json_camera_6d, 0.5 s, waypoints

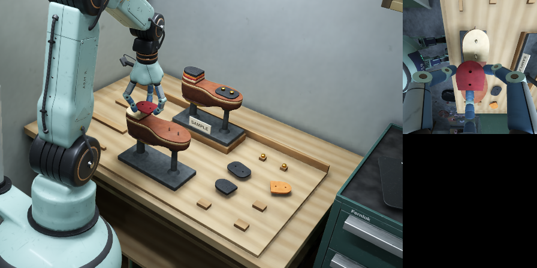R -161 -83 1379, -7 82 56, 91 -17 37, 56, tips 0 -36 146, 32 18 146, -31 18 146. Base. Camera 962, 7 -82 -57
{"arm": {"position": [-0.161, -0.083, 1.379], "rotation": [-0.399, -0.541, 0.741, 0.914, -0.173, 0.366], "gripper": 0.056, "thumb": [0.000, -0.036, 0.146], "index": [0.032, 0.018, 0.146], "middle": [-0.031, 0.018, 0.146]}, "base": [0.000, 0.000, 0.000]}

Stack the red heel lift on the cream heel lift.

{"arm": {"position": [-0.193, -0.093, 1.418], "rotation": [-0.413, -0.542, 0.732, 0.908, -0.180, 0.378], "gripper": 0.041, "thumb": [0.000, -0.030, 0.145], "index": [0.024, 0.013, 0.144], "middle": [-0.024, 0.014, 0.145]}, "base": [0.000, 0.000, 0.000]}
